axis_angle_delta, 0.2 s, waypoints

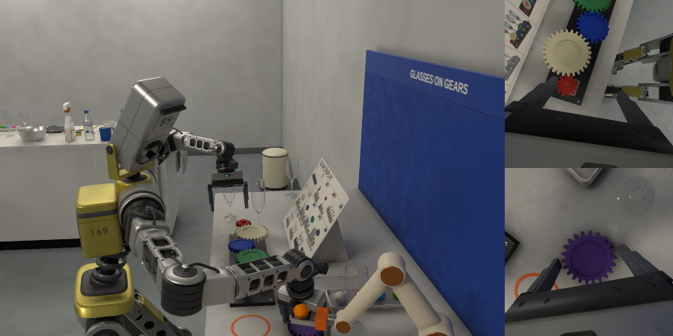R 417 -409 21, 20 16 -97, 63 -78 0, 108. L 360 130 145, -6 -50 -87, -99 13 0, 110. Base. Camera 5 -1307 769, 28 91 -31, 95 -30 -2

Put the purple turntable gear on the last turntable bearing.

right position: 0.0 0.0 0.0; gripper: 8.3
left position: 0.0 0.0 0.0
base: 0.0 0.0 0.0
